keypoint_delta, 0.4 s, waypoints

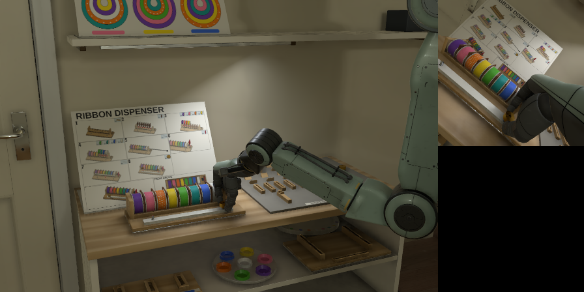R 14 498 1159, -9 98 19, -44 -21 87, 9, tips 17 36 149, 21 75 150, 8 53 84, -13 50 75. Base. Camera 542, 0 28 96, 100 0 0

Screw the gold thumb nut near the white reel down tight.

R500500500502501493496498506t497496500i504505500m500500500r500500500 B500500500
